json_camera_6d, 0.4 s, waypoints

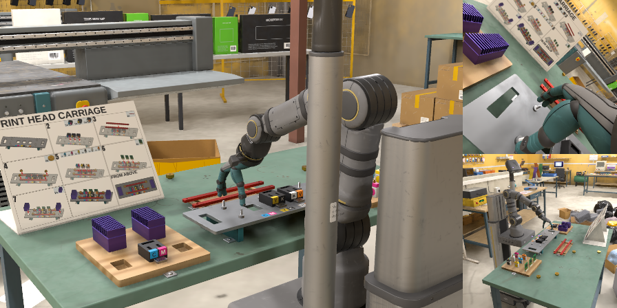R 2 103 1433, 0 96 27, -57 -22 79, 72, tips 13 -3 105, 20 81 106, 6 82 105. Base. Camera 1390, -1 -97 -26
{"arm": {"position": [0.002, 0.103, 1.433], "rotation": [-0.819, 0.156, -0.552, -0.574, -0.221, 0.789], "gripper": 0.072, "thumb": [0.013, -0.003, 0.105], "index": [0.020, 0.081, 0.106], "middle": [0.006, 0.082, 0.105]}, "base": [0.000, 0.000, 0.000]}

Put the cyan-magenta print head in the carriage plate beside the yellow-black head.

{"arm": {"position": [-0.127, 0.146, 1.323], "rotation": [-0.814, 0.152, -0.561, -0.581, -0.211, 0.786], "gripper": 0.072, "thumb": [0.013, -0.003, 0.104], "index": [0.020, 0.082, 0.106], "middle": [0.006, 0.081, 0.105]}, "base": [0.000, 0.000, 0.000]}
